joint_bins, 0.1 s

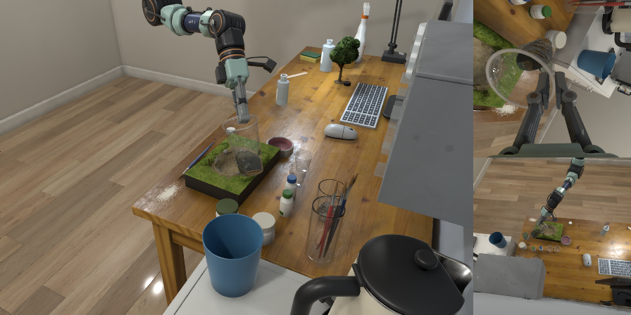R joints 45 7 90 -20 -60 -60, 326 -421 219, 23 -64 -74, 24 -70 68, 7. Torso joints 512. Base. Camera 368 -1179 624, -6 82 -57, 100 8 0

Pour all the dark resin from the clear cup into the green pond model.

125 122 127 116 141 139 0 128 128 128 128
